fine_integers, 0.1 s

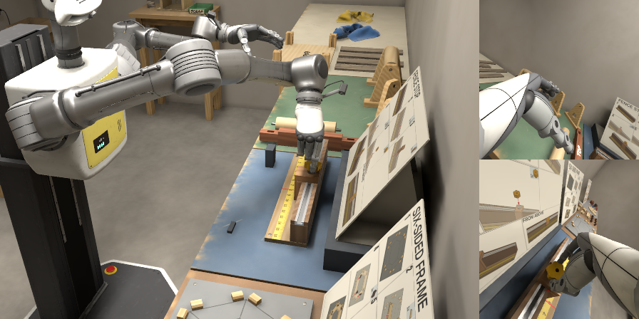R 689 14 119, -1 0 -100, 14 -99 0, 22, tips 14 24 134, 16 76 136, 7 49 68, -11 47 60. L 461 479 264, 72 -59 -38, -68 -70 -22, 104, tips 9 10 133, 25 -112 135, 6 -113 135, -11 -113 131. Base. Camera 808 -1088 750, -24 84 -49, 97 26 -2
68896,1438,11896,31330,2260,-103,2241,1418,2392,13423,1634,7623,13558,687,4882,6804,-1076,4671,6005,46079,47941,26437,21670,-10775,15837,10370,877,989,13310,2489,-11247,13484,649,-11253,13532,-1134,-11322,13129,0,0,0

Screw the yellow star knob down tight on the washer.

68909,1446,11958,31287,2278,-109,835,1417,2684,13371,1637,7338,13508,687,4883,6904,-1076,4671,6106,46083,47934,26439,21677,-10794,15834,10370,877,989,13310,2489,-11247,13484,649,-11253,13532,-1134,-11322,13129,1,0,1
